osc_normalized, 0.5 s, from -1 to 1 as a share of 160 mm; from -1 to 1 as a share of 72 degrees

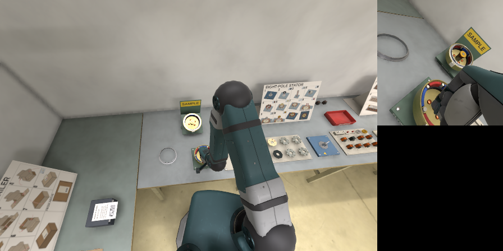R 376 197 904, 0 0 -100, 87 49 0, 0, tips 21 44 81, 17 48 124, 6 43 75. Base. Head 14 55. Camera 10 191 1758, 56 14 -82, 24 -97 0

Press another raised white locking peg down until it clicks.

[-0.019, 0.009, -0.146, 0.000, 0.000, 0.006, 1.00, 0.000, 0.000, 0.000, 0.000, 0.000, 0.000, 0.000, 0.000, 0.000, 0.000, 0.000, 0.000, 0.000, 0.000]
